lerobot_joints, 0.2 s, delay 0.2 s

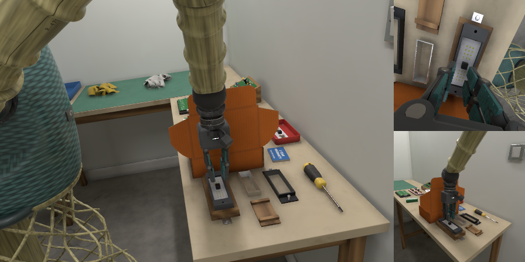R joints 126 23 35 126 -79 -41 -7, 568 -87 79, 0 1 -100, -100 3 0, 24. Torso joints 657. Camera 456 -809 549, 9 90 -42, 98 -15 -12
{"j1.pos": 125.6, "j2.pos": 22.9, "j3.pos": 35.1, "j4.pos": 125.6, "j5.pos": -79.2, "j6.pos": -41.1, "j7.pos": -6.9, "grip.pos": 22, "t1.pos": 657.5}

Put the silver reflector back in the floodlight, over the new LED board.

{"j1.pos": 123.0, "j2.pos": 23.8, "j3.pos": 38.1, "j4.pos": 116.1, "j5.pos": -72.5, "j6.pos": -45.7, "j7.pos": -17.3, "grip.pos": 52, "t1.pos": 657.2}
